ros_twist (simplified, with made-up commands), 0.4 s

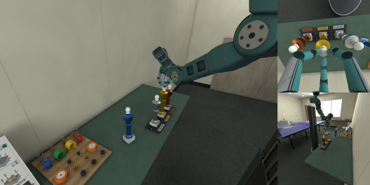R 465 -382 296, 0 1 -100, 57 82 1, 22, tips 0 -20 152, 17 10 152, -16 9 152. Base. Camera 159 461 697, 47 -75 -47, -85 -53 1

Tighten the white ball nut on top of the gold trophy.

twist: {linear: {x: -0.001, y: 0.001, z: 0.001}, angular: {x: 0.00, y: -0.01, z: 2.00}}
gripper: {position: 0.023}
thumb: {thumb_x: 0.000, thumb_y: 0.000, thumb_z: 0.000}
index: {index_x: 0.000, index_y: 0.000, index_z: 0.000}
middle: {middle_x: -0.002, middle_y: 0.002, middle_z: 0.000}
cmd_vel: {linear: {x: 0.000, y: 0.000}, angular: {z: 0.000}}
